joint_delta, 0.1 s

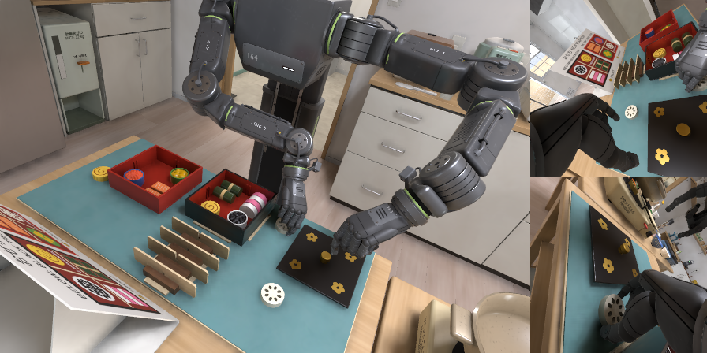R joints 50 -15 -96 78 13 -75 52, 375 237 742, 19 -18 -97, 70 71 0, 29, tips 13 11 105, 12 69 106, 5 36 62, -8 34 56, -18 32 50. L joints 99 79 -116 90 124 -47 -58, 487 401 871, 0 0 -100, -62 78 0, 37, tips 12 -5 105, 13 -73 106, 5 -36 62, -8 -34 55, -18 -33 50. Torso joints 678. Base. Camera 927 381 1281, -75 -31 -59, -48 86 17

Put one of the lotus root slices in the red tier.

R500500500500500500500497t500503499i501498499m500500498r500500498l500501499 L500500500500500500500499i500500500m500500500r500500500l500500499 B500500500
